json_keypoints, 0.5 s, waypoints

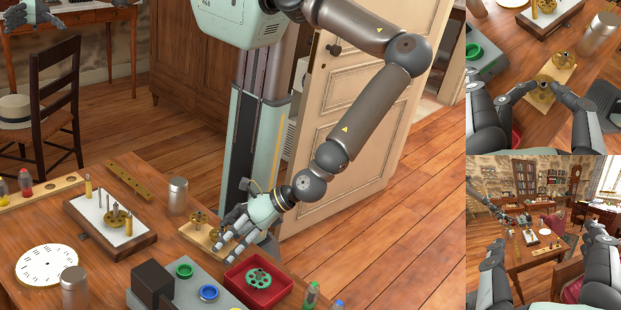R 536 -346 358, 41 91 -7, 91 -40 8, 126, tips 0 -75 145, 23 74 147, 0 74 147, -23 74 147. L 461 419 70, 47 -57 -67, -78 -63 -1, 20, tips 0 20 145, 23 -100 131, 0 -18 146, -23 -98 133. Base. Camera 1090 978 791, -64 -57 -52, -71 70 10
{"right": {"points": [486.6, -454.9, 366.4, 469.0, -316.3, 351.8, 602.2, -375.1, 364.0], "thumb": [0.0, -75.3, 145.1], "index": [23.0, 73.6, 146.7], "middle": [0.0, 73.6, 146.7], "ring": [-23.0, 73.6, 146.7]}, "left": {"points": [404.1, 487.5, 149.6, 445.4, 405.9, 69.4, 476.6, 431.2, 69.7], "thumb": [0.0, 20.0, 145.1], "index": [23.0, -100.4, 131.2], "middle": [0.0, -17.9, 146.3], "ring": [-23.0, -98.2, 133.0]}, "base": [0.0, 0.0, 0.000]}

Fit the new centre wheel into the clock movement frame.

{"left": {"points": [404.9, 487.3, 150.7, 452.2, 410.5, 70.6, 471.4, 426.1, 70.7], "thumb": [0.0, 11.0, 145.1], "index": [23.0, -103.1, 128.5], "middle": [0.0, -10.4, 146.4], "ring": [-23.0, -102.4, 128.8]}, "base": [0.1, -0.2, 0.000]}
